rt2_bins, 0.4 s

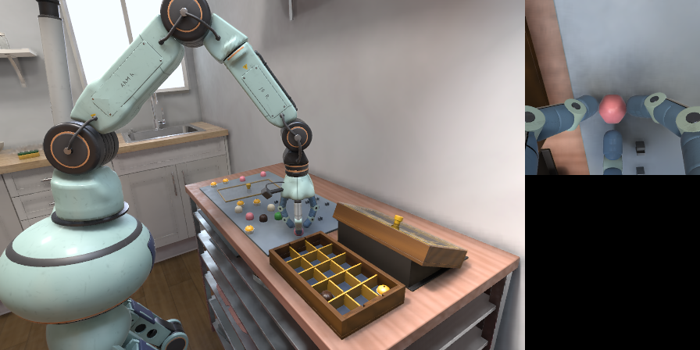R 430 -207 34, -1 0 -100, 58 82 0, 30, tips 0 -23 146, 20 11 146, -20 12 147. Base. Camera 28 -789 425, 44 84 -32, 87 -48 -8

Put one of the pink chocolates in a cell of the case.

0 128 128 124 128 128 128 203 128 129 128 127 127 128 130 127 128 128 128 128
